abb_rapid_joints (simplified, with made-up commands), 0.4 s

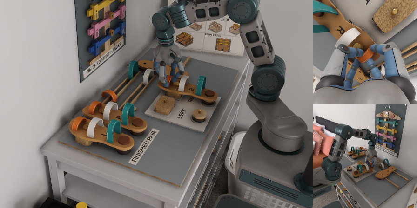R joints 47 -56 23 95 12 69 -6, 541 -94 81, -12 -10 -99, 99 7 -13, 13, tips 0 -18 153, 34 0 159, 0 14 153, -34 0 159. Torso joints 502. Base. Camera 37 1078 876, 34 -73 -59, -88 -47 6
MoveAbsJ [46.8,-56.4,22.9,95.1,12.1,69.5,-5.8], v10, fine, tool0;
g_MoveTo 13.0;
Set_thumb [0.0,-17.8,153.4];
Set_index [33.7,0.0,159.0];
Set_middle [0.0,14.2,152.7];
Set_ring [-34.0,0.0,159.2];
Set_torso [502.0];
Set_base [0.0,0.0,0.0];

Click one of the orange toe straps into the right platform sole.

MoveAbsJ [49.0,-58.8,25.3,94.3,11.1,68.3,-4.8], v30, fine, tool0;
g_MoveTo 0.0;
Set_thumb [0.0,-3.3,145.6];
Set_index [-10.8,0.0,134.2];
Set_middle [0.0,-8.3,137.7];
Set_ring [10.3,0.0,134.2];
Set_torso [500.2];
